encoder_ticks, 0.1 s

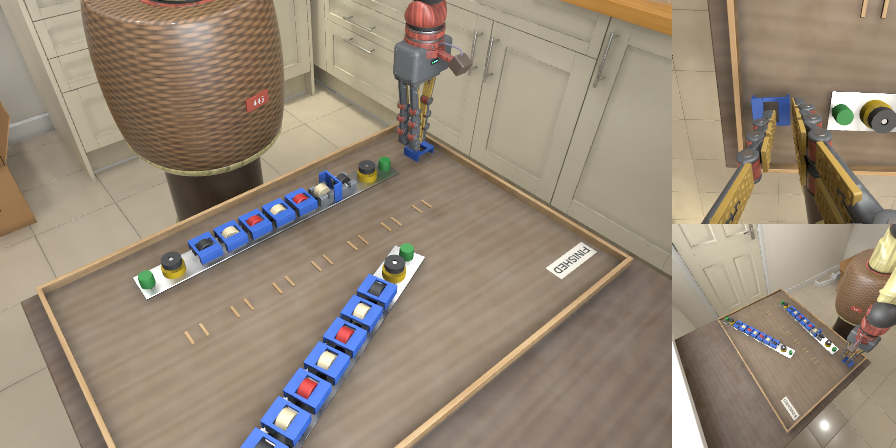R joints -11 20 45 93 0 22 -160, 519 93 59, 0 0 -100, -16 -99 0, 18. Torso joints 367. Base. Camera 940 -641 599, -48 57 -67, 78 63 -2
1926,2276,2559,3102,2049,2301,226,18,367,0,0,2048

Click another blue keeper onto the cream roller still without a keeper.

1926,2289,2562,3094,2049,2294,226,18,367,0,0,2048
